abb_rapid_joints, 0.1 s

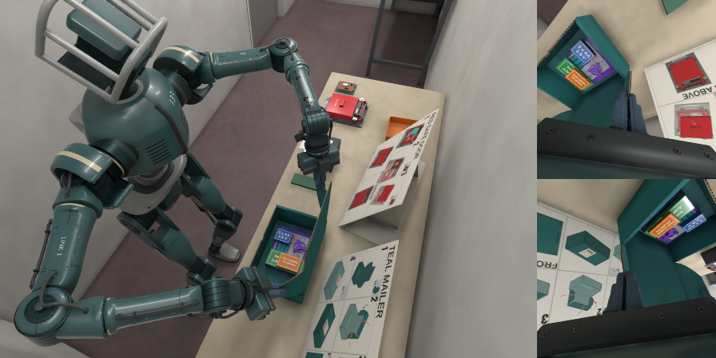R joints 98 64 -111 102 102 -34 -18, 541 -236 1003, 45 49 -74, -74 67 -1, 2. L joints 94 32 -96 89 91 -71 10, 542 95 1023, 18 -20 -96, 74 68 0, 2. Torso joints 445. Base. Camera 666 -469 1833, -28 53 -80, 92 39 -6
T_ROB_R: MoveAbsJ [97.7,63.7,-111.1,101.6,102.5,-34.4,-18.1], vmax, fine, tool0;
T_ROB_R: g_MoveTo 2.3;
T_ROB_L: MoveAbsJ [94.5,32.1,-95.8,89.1,91.3,-70.9,9.7], vmax, fine, tool0;
T_ROB_L: g_MoveTo 1.9;
Set_torso [444.9];
Set_base [0.0,0.0,0.0];

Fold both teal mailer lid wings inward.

T_ROB_R: MoveAbsJ [101.8,63.7,-116.1,109.0,81.3,-32.2,11.8], vmax, fine, tool0;
T_ROB_R: g_MoveTo 0.0;
T_ROB_L: MoveAbsJ [96.3,31.0,-97.9,91.7,89.3,-70.8,24.5], vmax, fine, tool0;
T_ROB_L: g_MoveTo 0.0;
